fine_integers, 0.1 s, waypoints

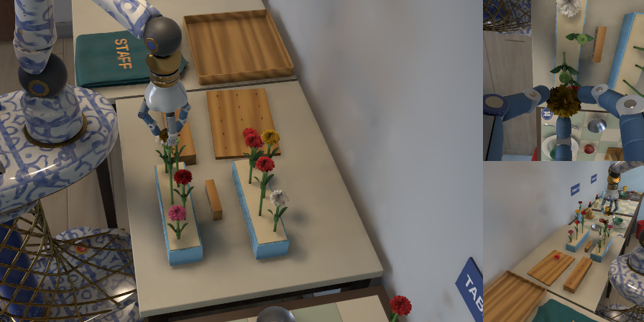R 229 -317 317, 0 0 -100, 70 -71 0, 35, tips 0 -26 146, 22 13 146, -22 13 146. Base. Camera -184 -1195 1225, 40 57 -72, 84 -54 4
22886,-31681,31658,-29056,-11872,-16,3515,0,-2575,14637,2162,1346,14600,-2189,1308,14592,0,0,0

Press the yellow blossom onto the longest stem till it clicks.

22929,-31680,31678,-29155,-11817,43,2057,0,-2162,14507,1627,950,14359,-1618,931,14342,37,4,10
